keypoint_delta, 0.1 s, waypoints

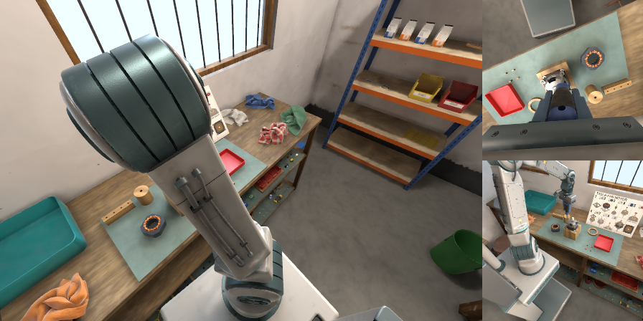R -249 488 427, 0 100 0, -87 0 -50, 31. Base. Camera 781, 0 73 68, 100 0 0

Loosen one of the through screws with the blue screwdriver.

R500503501471501489532501512 B500500500
